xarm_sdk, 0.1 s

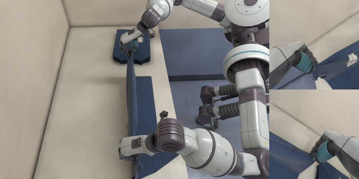R 744 215 252, 2 1 -100, 95 32 3, 0, tips 21 45 154, 30 63 155, 7 61 154. L 556 786 250, 1 1 -100, -95 -31 -1, 0, tips 21 -44 154, 30 -63 155, 6 -62 155. Base. Camera 475 1052 1049, 16 -59 -79, -96 -27 0
right.set_servo_cartesian([744.1, 214.8, 252.4, 178.6, 0.0, 108.4])
right.set_gripper_position(0)
right.move_thumb(21.4, 45.1, 153.6)
right.move_index(30.1, 62.8, 155.0)
right.move_middle(6.8, 61.4, 154.2)
left.set_servo_cartesian([556.4, 786.4, 249.7, -179.3, 0.2, -71.7])
left.set_gripper_position(0)
left.move_thumb(21.3, -43.7, 154.1)
left.move_index(29.6, -62.9, 155.0)
left.move_middle(6.3, -62.3, 154.9)
base.move(0.0, 0.0, 0.0)

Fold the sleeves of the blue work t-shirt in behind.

right.set_servo_cartesian([735.9, 211.4, 262.0, 178.6, 0.0, 108.4])
right.move_thumb(25.5, 78.2, 139.9)
right.move_index(28.6, 39.2, 144.1)
right.move_middle(6.8, 51.8, 148.7)
left.set_servo_cartesian([547.8, 784.5, 259.4, -179.3, 0.2, -71.8])
left.move_thumb(25.7, -79.5, 139.1)
left.move_index(27.7, -39.4, 144.4)
left.move_middle(6.9, -51.5, 149.1)
